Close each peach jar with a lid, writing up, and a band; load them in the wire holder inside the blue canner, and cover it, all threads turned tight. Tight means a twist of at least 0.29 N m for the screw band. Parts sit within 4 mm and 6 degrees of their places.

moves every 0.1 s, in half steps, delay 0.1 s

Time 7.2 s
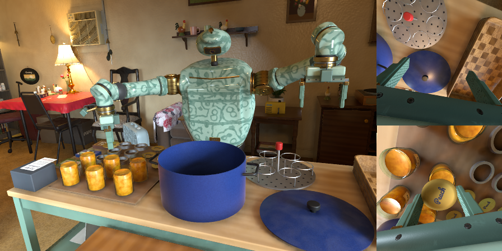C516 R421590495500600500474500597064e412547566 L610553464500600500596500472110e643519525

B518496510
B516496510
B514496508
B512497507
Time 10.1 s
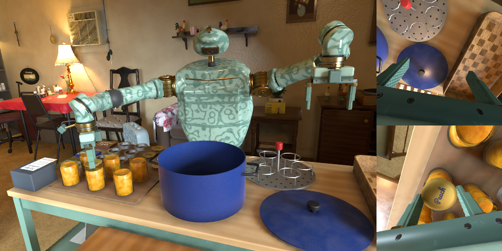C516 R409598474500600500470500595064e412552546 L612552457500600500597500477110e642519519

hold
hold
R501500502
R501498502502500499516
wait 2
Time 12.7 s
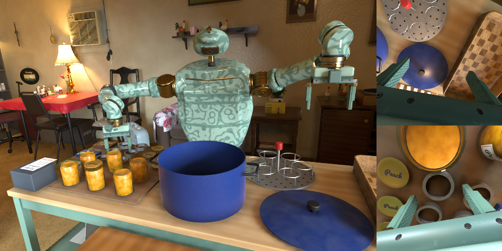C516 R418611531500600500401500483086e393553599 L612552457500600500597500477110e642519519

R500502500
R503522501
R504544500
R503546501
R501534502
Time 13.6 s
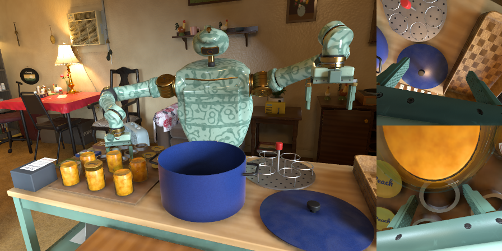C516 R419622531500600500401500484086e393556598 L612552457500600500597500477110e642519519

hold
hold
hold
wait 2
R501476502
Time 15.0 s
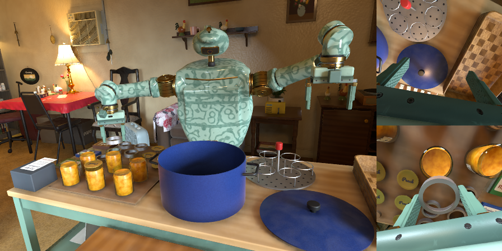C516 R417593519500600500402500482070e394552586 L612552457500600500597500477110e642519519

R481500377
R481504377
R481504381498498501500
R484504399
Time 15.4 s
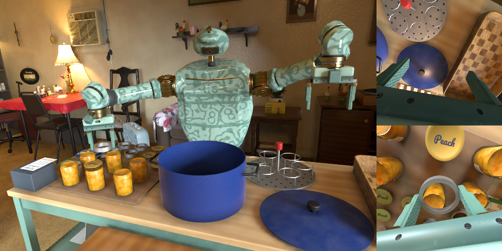C516 R413592493501600501402501481070e402554562 L612552457500600500597500477110e642519519

R489504419
R492506450
R496510474
R496514491
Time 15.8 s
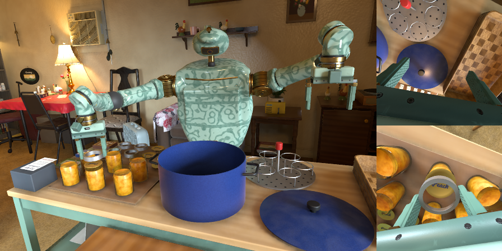C516 R410592475501600501402501480070e413554546 L612552457500600500597500477110e642519519

R499514498
hold
hold
hold
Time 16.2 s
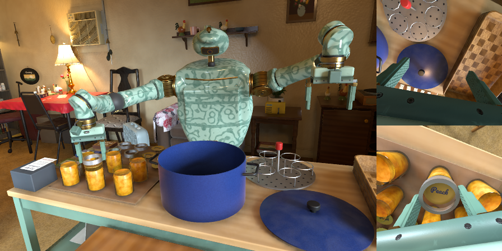C516 R410595474500600500402500481070e414555545 L612552457500600500597500477110e642519519

R499500498509500501500
R500500494518500502500
R504504494518498504500
R502506499515498505500
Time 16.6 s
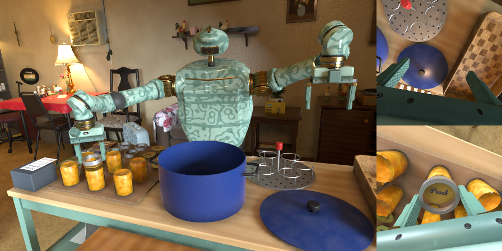C516 R410595473500600506402501481070e418554541 L612552457500600500597500477110e642519519

R500508504
R498506505503500501500
R498506505
R500506504
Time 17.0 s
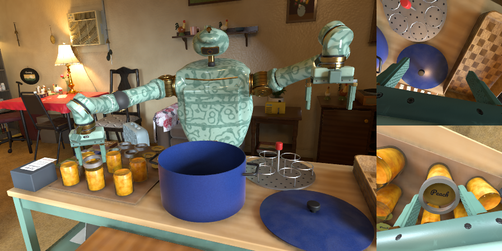C516 R410596473497599513402500480070e422553537 L612552457500600500597500477110e642519519

R501506504494500500500
R499504503489502498500
R497504503483502496500
R498504501481500494500
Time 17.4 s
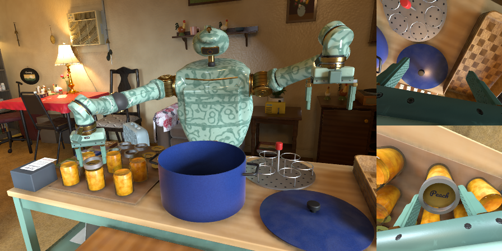C516 R410598474498600509402499480070e419555540 L612552457500600500597500477110e642519519

R500502500486500497500
hold
hold
hold
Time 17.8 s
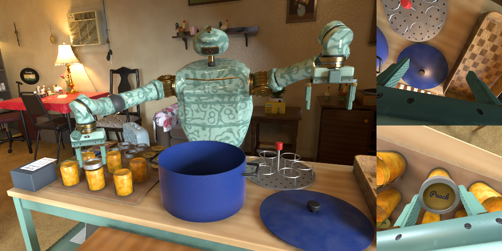C516 R409599474500600500402500480070e414558545 L612552457500600500597500477110e642519519

R501504502
R501510502500504500500
R501510502500526500500
R498510501502552499500
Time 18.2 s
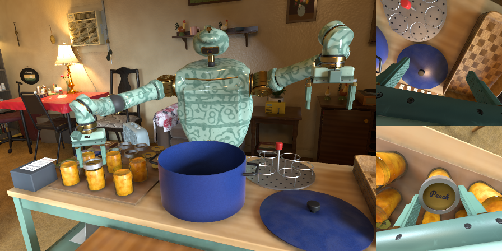C516 R410599474500600500402499481070e414558545 L612552457500600500597500477110e642519519

R498510501501582497500
R498510501502604499500e493486505
R498510501502614499500
R498510501502616499500
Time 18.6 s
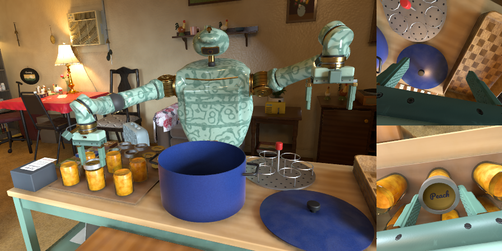C516 R410599474500600500406500535070e413556545 L612552457500600500597500477110e642519519

R498510501500616500500
R499510503500616500500
R499510503500618500500
R499510503502618499500
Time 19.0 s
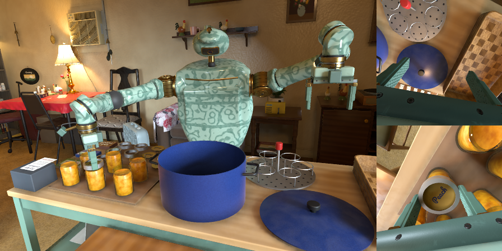C516 R410599473500600500464500593070e413553546 L612552457500600500597500477110e642519519

R499510503502616499500
R499510503500616500500
R499510503500616500500e497484503
R499508503502616499500
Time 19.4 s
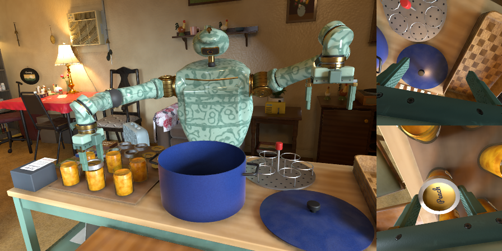C516 R410600473500600500547500588070e412551546 L612552457500600500597500477110e642519519

R499508503502616499500
R499508503502616499500
R499508503502616499500
R499508503502616499500
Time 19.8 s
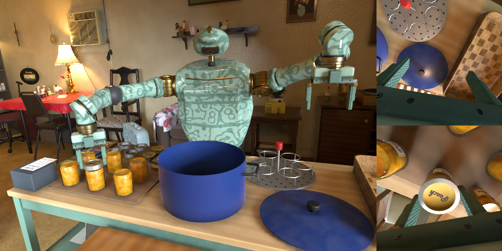C516 R410600473500600500597500524070e412547546 L612552457500600500597500477110e642519519

R499508503502616499500
R501508502502616499500e501482497
R501508502502616499500
R501508502502616499500
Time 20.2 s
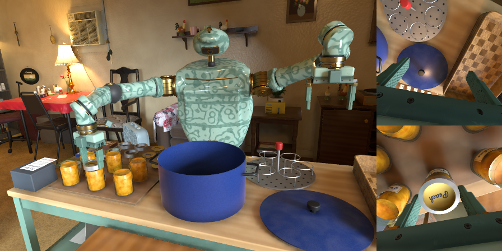C516 R410600474500600500582500443070e412544546 L612552457500600500597500477110e642519519

R501508502502616499500
R501506502501612497500
R500504500501594497500
R500500500500574500500
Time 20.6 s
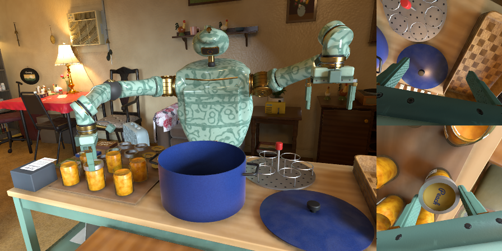C516 R409601474500600500514500401070e412541546 L612552457500600500597500477110e642519519

R501500502500540500500
hold
R499500503500502500500
hold
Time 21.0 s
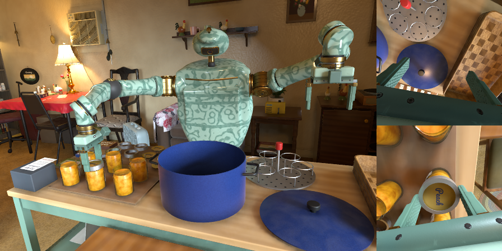C516 R410601473500600500480500402070e413540546 L612552457500600500597500477110e642519519

R501500502502502499516
hold
R501500502500500500500
hold
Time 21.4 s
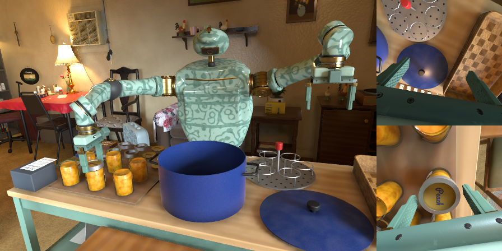C516 R410601474500600500479500402086e413540546 L612552457500600500597500477110e642519519

R501494502
R501474504500494500500
R506454511500484500494
R528456541500452500500e472474540
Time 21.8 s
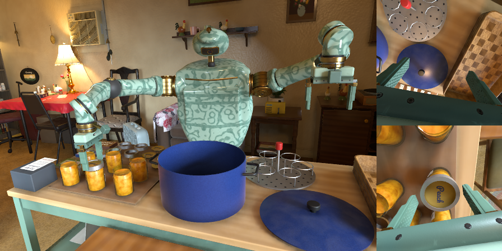C516 R410598474500600500482500402084e412539546 L612552457500600500597500477110e642519519

R548470572500420500500e454482566
R560484591500402500500e450492578
R567490599500394500500
R568496602500392500500
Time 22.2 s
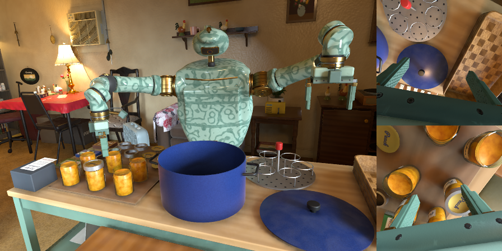C516 R420592489500600499539500408080e405535558 L612552457500600500597500477110e642519519

R568498602502390499500
R568502602502390499500
R567508599502394499500
R557524583502404499500
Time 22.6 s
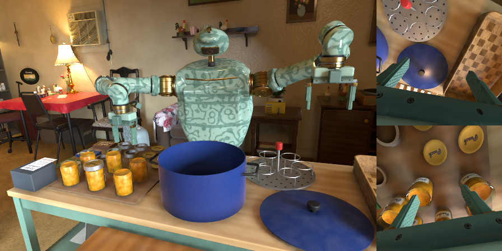C516 R434592511500600499593500464080e398538572 L612552457500600501597500477110e642519519

R541544564503414501500
R522566535503420501500
R509574512502426499500
R501562504502444499500
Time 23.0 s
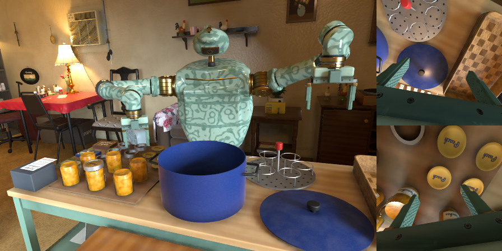C516 R441603522499600500597501526080e395544578 L612552457500600500597500477110e642519519

R499540503500464500500
R500518500500482500500
R500506500
hold
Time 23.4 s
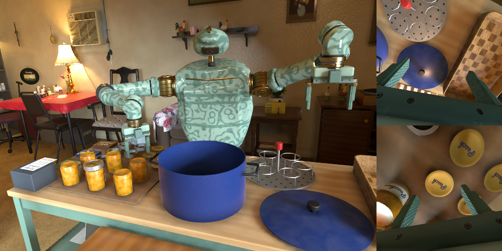C516 R442610522500600500588500548080e396549577 L612552457500600500597500477110e642519519

R501500502
R501502502
R500522506
R499542509
R498544507
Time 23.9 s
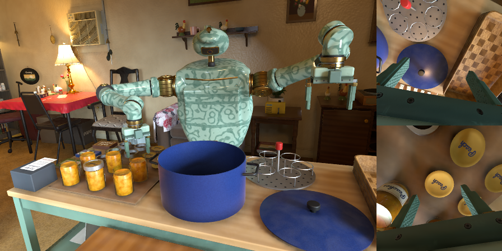C516 R442612522500600500588500548080e396550577 L612552457500600500597500477110e642519519

R499534503
R500524500
R500516500
R501510502
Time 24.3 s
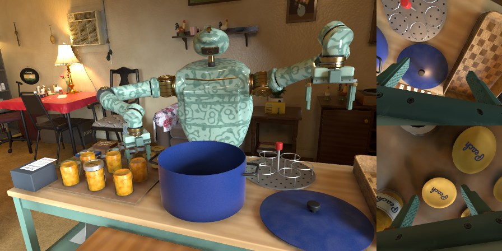C516 R441620523500600500588500548080e396553577 L612552457500600500597500477110e642519519

R500502500498500501475
hold
R501498502500500500500
hold
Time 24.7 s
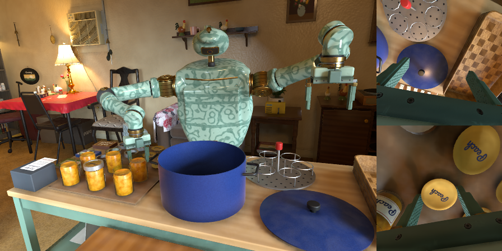C516 R441622523500600500588500548064e396554578 L612552457500600500597500477110e642519519

hold
hold
R500474500500498500500
R497444499500494500500
R495412498500480500500
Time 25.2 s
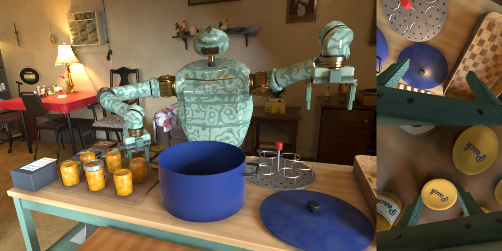C516 R441620523500600500588500548064e396553578 L612552457500600500597500477110e642519519

R491390493500464500500
R476382481500454500500
R458396469502454499500
R436434454502456499500
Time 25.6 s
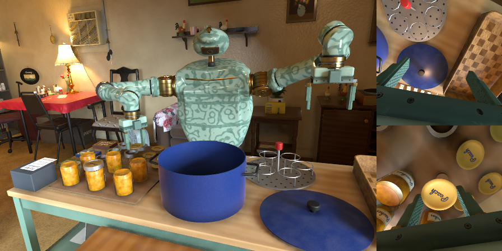C516 R439598521500600499574500567064e395545579 L612552457500600500597500477110e642519519

R417468437500456500500
R402492428499454503500
R397500425499452503500
R397502425499452503500
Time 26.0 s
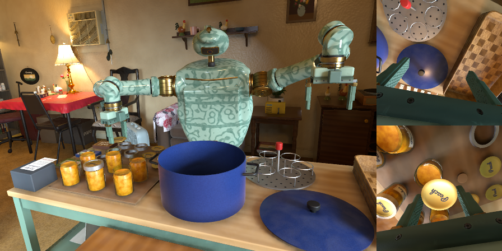C516 R422589508501600501549499587064e396544575 L612552457500600500597500477110e642519519

R398504427498454501500e520506450
R406504433499458503500
R417502439497464503500
R442506460499474503500
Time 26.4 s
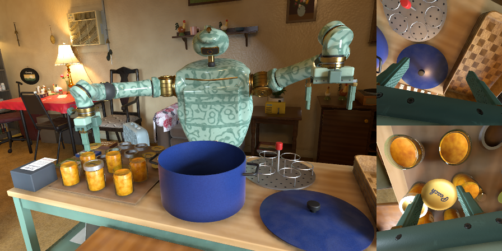C516 R402589492501600501517499599064e401546564 L612552457500600500597500477110e642519519

R464508477499484503500
R483510489499492503500
R494512496
hold
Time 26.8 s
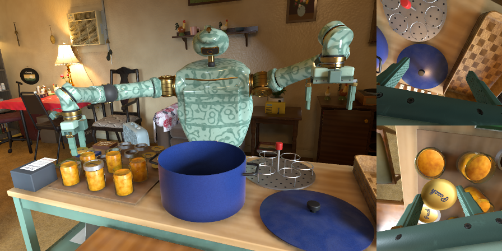C516 R393590486500600500503500600064e404547557 L612552457500600500597500477110e642519519

hold
R501500502
hold
R496500501
R475504501
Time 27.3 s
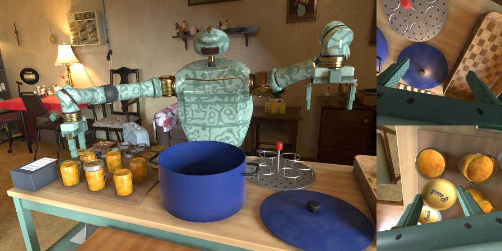C516 R393592486500600500503500600064e404547557 L612552457500600500597500477110e642519519

R452510499
R444520498
R448526498
R468524501
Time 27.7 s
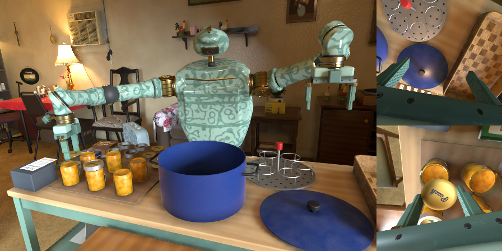C516 R385594485501600500503500600064e406548553 L612552457500600500597500477110e642519519

R485520501
R494516502
R500512500
R501508502
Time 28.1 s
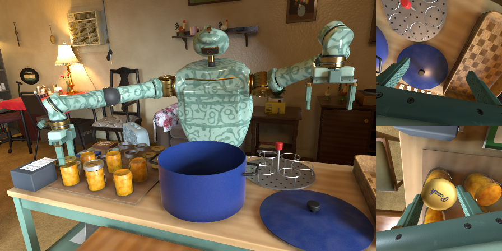C516 R380598485500600500503500600064e408550552 L612552457500600500597500477110e642519519

hold
hold
R501504502
R501500502502500499516
hold
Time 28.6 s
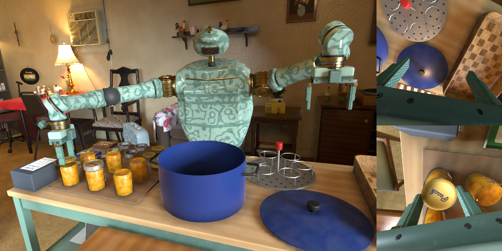C516 R380598485500600499503501600064e407550552 L612552457500600500597500477110e642519519

hold
hold
R501494502
R502474506500494500500
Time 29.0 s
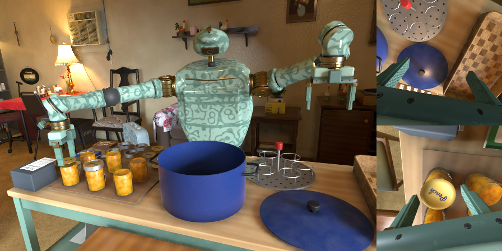C516 R380598485500600500503500600080e407550552 L612552457500600500597500477110e642519519

R504456518500486500506
R513462551500474500500
R522478586500464500500
R526492610500456500500
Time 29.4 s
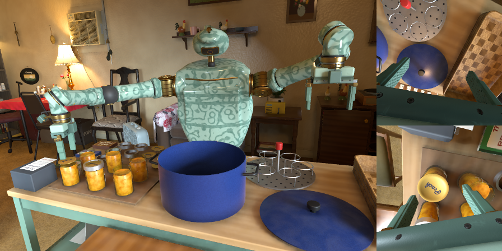C516 R382592490500600500493500600086e403549558 L612553457500600501597500477110e642519519

R531496621500450500500
R535502628502448499500
R535508628501448497500
R532528620501448497500
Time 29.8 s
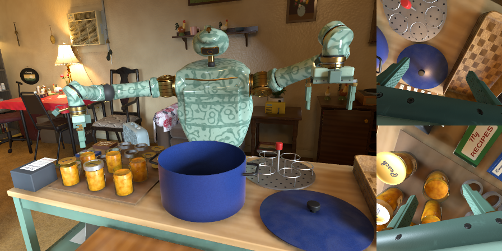C516 R388592514499600499459500591086e394550586 L612552457500600501597500477110e642519519

R528548609502450499500
R523568583502454499500
R514578555502458499500
R506566528502470499500
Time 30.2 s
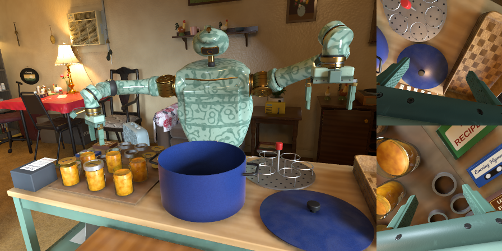C516 R394601536499600499429500571086e394547609 L612552457500600500597500477110e642519519

R502544512502480499500
R501522504
hold
hold
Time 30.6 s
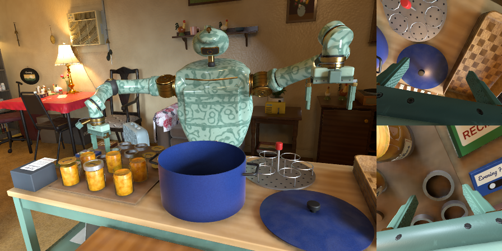C516 R395612540500600500419500558086e394547612 L612552457500600500597500477110e642519519

hold
R501522502
R503544501
R502546499
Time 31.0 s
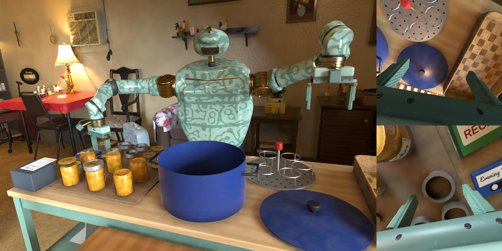C516 R395615540500600500419500559086e394547612 L612552457500600500597500477110e642519519

R500532500
R501524502
R500518500
R500510500
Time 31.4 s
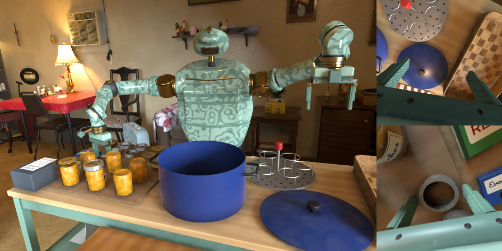C516 R395622540500600500419500559086e394548610 L612552457500600500597500477110e642519519

R500502500498500501472
hold
R501498502
hold
